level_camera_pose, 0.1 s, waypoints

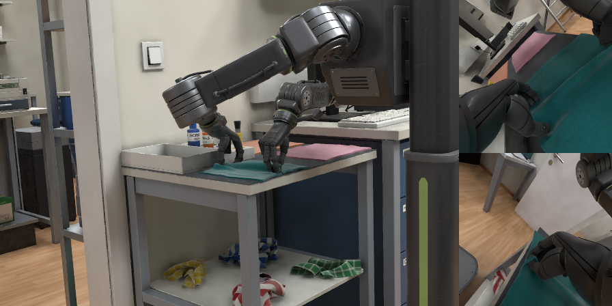R 110 279 1492, 0 100 1, -69 1 -72, 0, tips 13 38 102, 21 49 105, 5 48 104, -9 36 47, -19 35 42. L -12 281 1614, 0 100 0, -69 0 -73, 43, tips 13 -10 105, 20 -66 105, 5 -66 105, -8 -34 55, -18 -33 50. Base. Camera 1095, -1 15 99, 100 5 0
R527570623500600501431501428000t500500500i500500500m500500500r500500500l500500500 L497570654500600500431500427043t500500500i500500500m500500500r500500500l500500500 B500500500

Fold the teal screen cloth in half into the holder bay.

R527570623500600501431500428000t506533477i495477488m498480488 L497571653500600500431500428025t501481497i500509499m500509498r500500499 B501501500
